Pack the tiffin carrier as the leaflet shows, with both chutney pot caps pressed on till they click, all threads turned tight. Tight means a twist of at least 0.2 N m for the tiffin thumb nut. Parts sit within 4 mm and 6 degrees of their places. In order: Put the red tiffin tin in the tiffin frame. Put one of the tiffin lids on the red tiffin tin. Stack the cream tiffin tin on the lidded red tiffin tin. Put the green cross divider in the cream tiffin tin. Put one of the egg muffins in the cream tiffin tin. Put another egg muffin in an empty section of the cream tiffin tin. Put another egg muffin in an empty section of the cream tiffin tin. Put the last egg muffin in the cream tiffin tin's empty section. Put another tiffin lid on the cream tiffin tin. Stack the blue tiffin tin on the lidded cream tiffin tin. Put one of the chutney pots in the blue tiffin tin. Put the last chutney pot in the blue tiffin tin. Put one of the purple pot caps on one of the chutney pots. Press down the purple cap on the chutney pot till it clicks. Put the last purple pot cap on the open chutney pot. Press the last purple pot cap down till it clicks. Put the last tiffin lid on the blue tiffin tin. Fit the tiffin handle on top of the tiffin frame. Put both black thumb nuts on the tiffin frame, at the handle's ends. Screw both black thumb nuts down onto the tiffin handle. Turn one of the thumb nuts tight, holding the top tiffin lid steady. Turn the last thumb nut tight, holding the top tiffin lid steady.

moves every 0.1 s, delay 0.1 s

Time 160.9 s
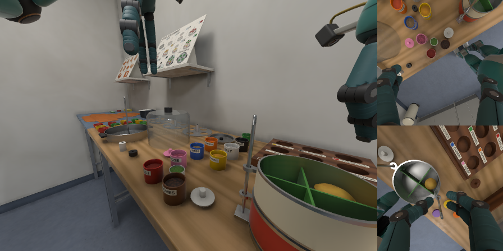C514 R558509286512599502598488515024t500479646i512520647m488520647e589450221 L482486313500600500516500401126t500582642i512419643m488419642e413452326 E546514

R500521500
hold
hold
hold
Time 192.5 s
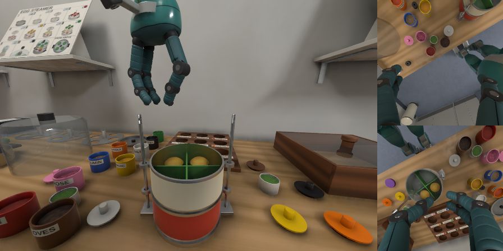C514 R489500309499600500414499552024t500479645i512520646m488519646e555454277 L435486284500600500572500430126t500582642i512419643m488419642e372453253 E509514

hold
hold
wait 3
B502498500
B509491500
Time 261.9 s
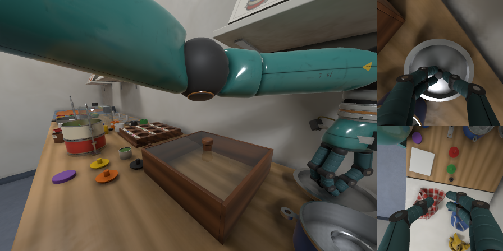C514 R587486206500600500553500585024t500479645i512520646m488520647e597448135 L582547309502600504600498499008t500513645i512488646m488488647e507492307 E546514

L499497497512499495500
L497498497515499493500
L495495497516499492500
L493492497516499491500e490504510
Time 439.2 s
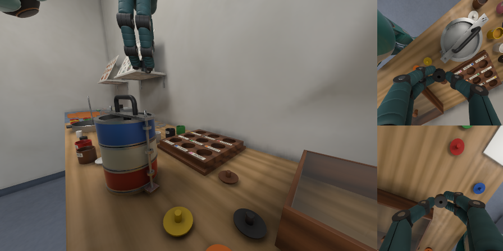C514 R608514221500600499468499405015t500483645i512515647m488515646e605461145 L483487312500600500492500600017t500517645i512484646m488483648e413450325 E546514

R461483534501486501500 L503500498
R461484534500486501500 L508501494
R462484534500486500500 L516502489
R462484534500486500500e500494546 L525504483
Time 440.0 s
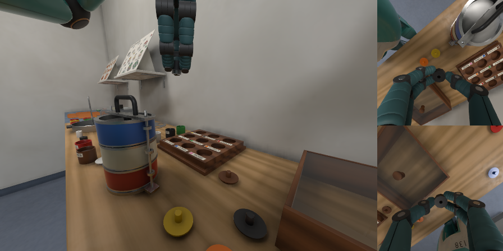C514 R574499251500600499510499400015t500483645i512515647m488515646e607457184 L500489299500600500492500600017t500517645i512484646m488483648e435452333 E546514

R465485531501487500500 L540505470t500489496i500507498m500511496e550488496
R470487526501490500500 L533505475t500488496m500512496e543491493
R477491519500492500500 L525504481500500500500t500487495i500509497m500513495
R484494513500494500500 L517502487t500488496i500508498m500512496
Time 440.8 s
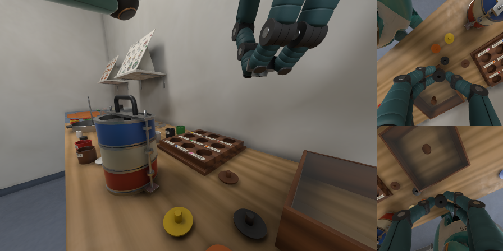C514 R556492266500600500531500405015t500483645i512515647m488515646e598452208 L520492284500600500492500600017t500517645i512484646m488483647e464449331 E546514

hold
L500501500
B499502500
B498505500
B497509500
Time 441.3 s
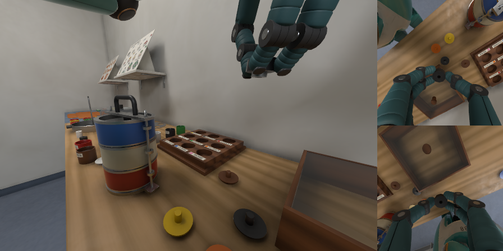C514 R556492266500600500531500405015t500483645i512515647m488515646e598453208 L520492284500600500492500600017t500517645i512484646m488483647e464449331 E546514

R498500501 B496513500
B495516500
B494519500
B493522500
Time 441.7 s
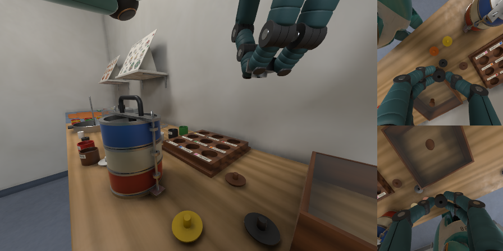C514 R556492266500600500531500405015t500483645i512515647m488515646e598453208 L520492284500600500492500600017t500517645i512484646m488483647e464449331 E546514

B491525500
B490528500
B490531500
B489533499
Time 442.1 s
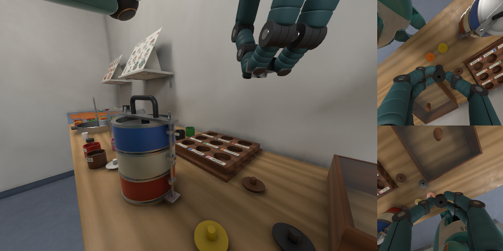C514 R556492266500600500531500405015t500483645i512515647m488515646e598453208 L520492284500600500492500600017t500517645i512484646m488483647e464449331 E546514

B489534499
B488535500
B488537500
B487538500
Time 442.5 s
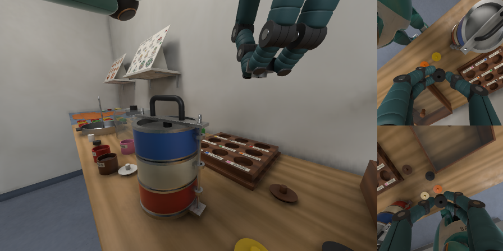C514 R556492266500600500531500405015t500483645i512515647m488515646e598453208 L520492284500600500492500600017t500517645i512484646m488483647e464449331 E546514

B487538500
B487538500
B488538500
B488538500
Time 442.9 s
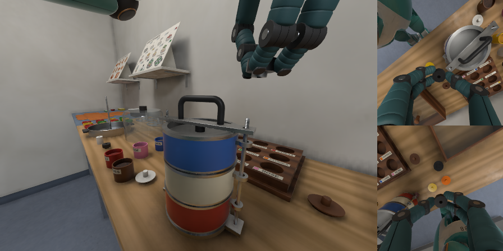C514 R556492266500600500531500405015t500483645i512515647m488515646e598453208 L520492284500600500492500600017t500517645i512484646m488483647e464449331 E546514

B488537499
B488535499
L500499499 B489533500
B489531500
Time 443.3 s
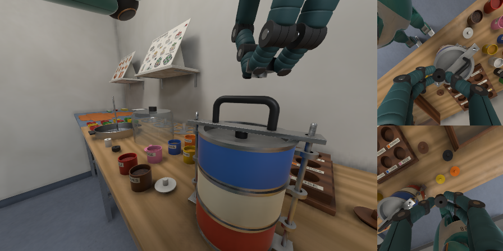C514 R556492266500600500531500405015t500483645i512515647m488515646e599453208 L520492284500600500492500600017t500517645i512484646m488483647e464449331 E546514

B490529500
B491527500
B492524500
B493521500
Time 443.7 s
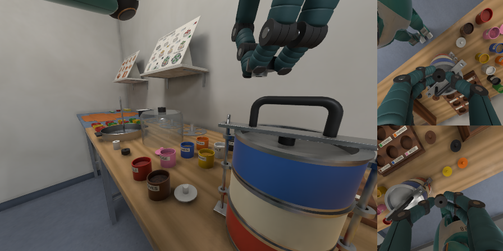C514 R556492266500600500531500405015t500483645i512515647m488515646e598453208 L520492284500600500492500600017t500517645i512484646m488483647e464449331 E546514

B494518500
B495515500
B497511500
B498507500
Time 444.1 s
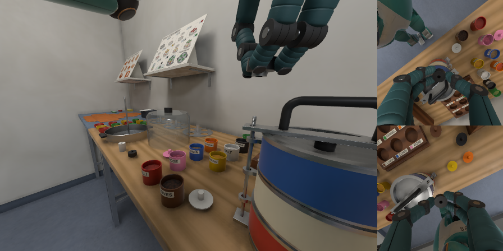C514 R556492266500600500531500405015t500483645i512515647m488515646e598453208 L520492284500600500492500600017t500517645i512484646m488483647e464449331 E546514

B499503500
hold
hold
hold
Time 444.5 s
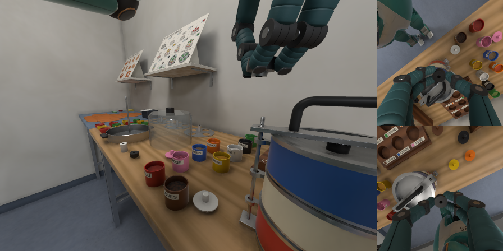C514 R556492266500600500531500405015t500483645i512515647m488515646e598453208 L520492284500600500492500600017t500517645i512484646m488483647e464449331 E546514

hold
E497500
E479500
E448500
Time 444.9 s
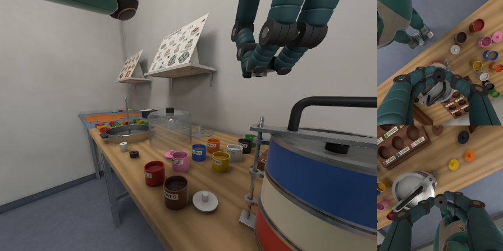C514 R556492266500600500532500405015t500483645i512515647m488515646e598453208 L520492284500600500491500600017t500517645i512484646m488483647e464449331 E546514

E415500
E393500
E389500
E404500
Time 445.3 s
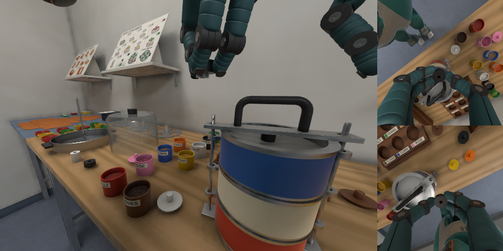C514 R542492280500600500558500419015t500483645i512515647m488515646e600453237 L502492287500600500463500593017t500517645i512484646m488483647e435449315 E529514

E436500
hold
hold
hold
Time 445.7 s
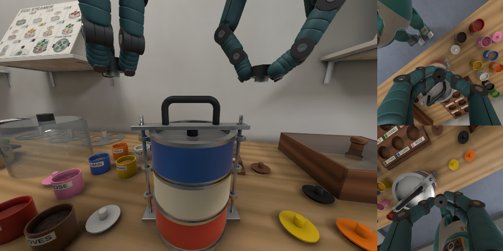C514 R522492290500600500582500442015t500483645i512515647m488515646e591453269 L483492284500600500434500575017t500517645i512484646m488483647e410449288 E509514

hold
hold
hold
R500500505 L498501504
R500501512 L496503510500500499500
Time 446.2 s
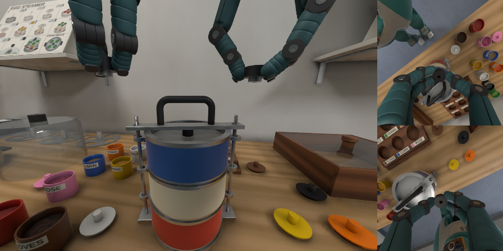C514 R521492291500600500582500443015t500483645i512515647m488515646e591453270 L482492283500600500433500574017t500517645i512484646m488483647e409449287 E509514

R498504518 L496505518
R497506521 L496506523500499499500
R497506517 L500506524
R498505511501499500500 L504505523
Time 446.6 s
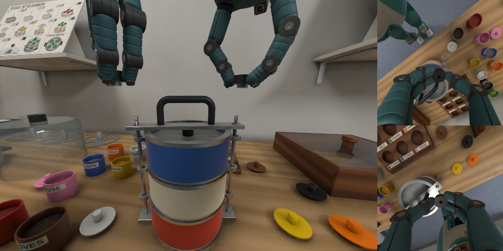C514 R521494299500600499582500443015t500483645i512515647m488515646e588454271 L480494292501600500432501574017t500517645i512484646m488483647e407451286 E509514

R499503505 L505504517500500501500
L504503510
L502501505
hold
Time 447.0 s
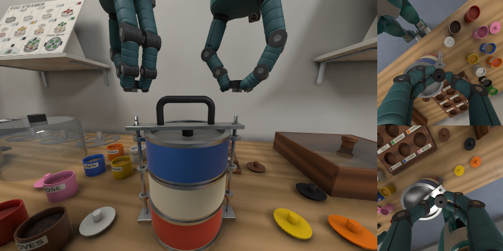C514 R520495301500600500583500444015t500483645i512515647m488515646e587455272 L482496298501600500432501574017t500517645i512484646m488483647e410453288 E509514

hold
hold
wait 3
R500504500 L500504500
R501509499 L500509500501500500500
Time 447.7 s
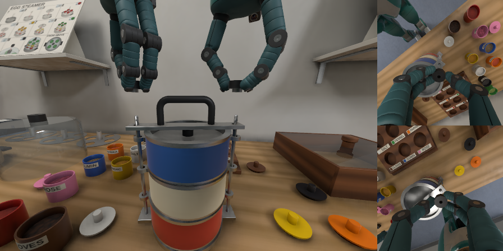C514 R520495301500600500583500444015t500483645i512515647m488515646e587455272 L482496298501600500432500574017t500517645i512484646m488483647e410453288 E509514

R501515499501500500500 L500515499502500499500
R501518499502501500500 L500517499502500498500
R500516499 L499516500
R500512499 L500512500
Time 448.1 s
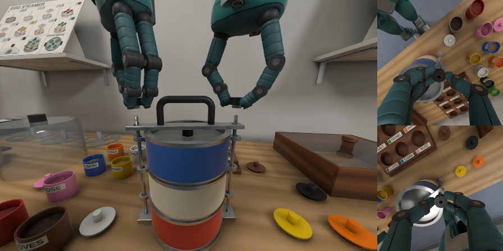C514 R521501300500600502582501443015t500483645i512515647m488515646e588458272 L482502298502600502432500574017t500517645i512484646m488483647e408456288 E509514

R500509499 L500509500
R500507500 L500507500
L500504500501500500500
L500501500
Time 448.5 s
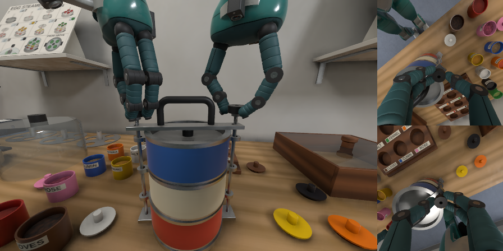C514 R520504300500600502582502443015t500483645i512515647m488515646e589460273 L482506298502600503432500574017t500517645i512484646m488483647e408458289 E509514

hold
hold
R501502500
R501499500
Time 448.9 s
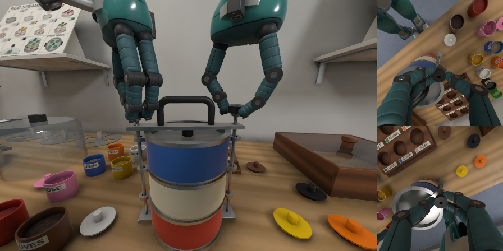C514 R520504300500600502582501443015t500483645i512515647m488515646e589460273 L482506298502600503432499574017t500517645i512484646m488483647e408458289 E509514

R500499501
R499500501
R499502501
R499503500
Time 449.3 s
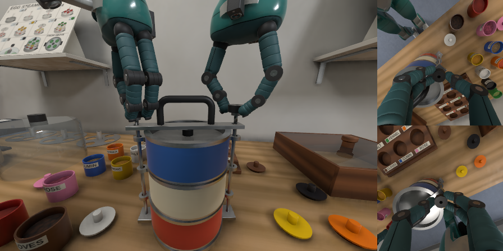C514 R520504300500600502582501443015t500483645i512515647m488515646e589460273 L482506298502600503432499574017t500517645i512484646m488483647e407458288 E509514

R499504500
R499505500
hold
hold
